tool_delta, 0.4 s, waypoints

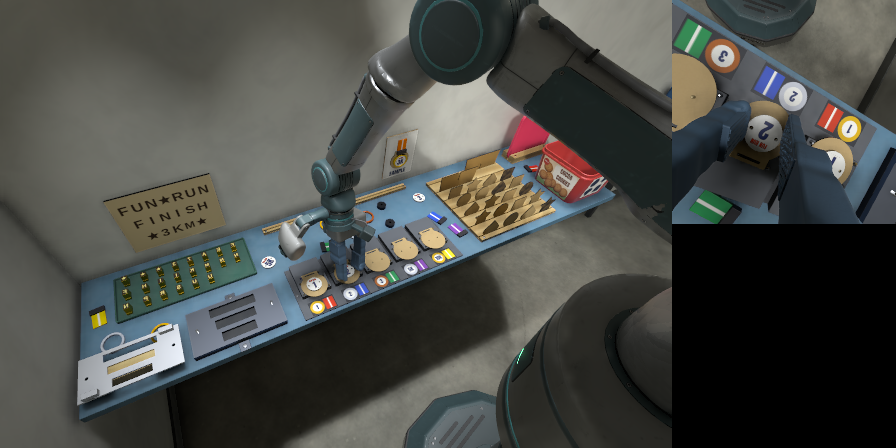R 20 693 490, 8 95 -29, -79 -12 -61, 32. Base. Camera 733, 0 73 68, 100 0 0

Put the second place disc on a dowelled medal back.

R499501505500499501494
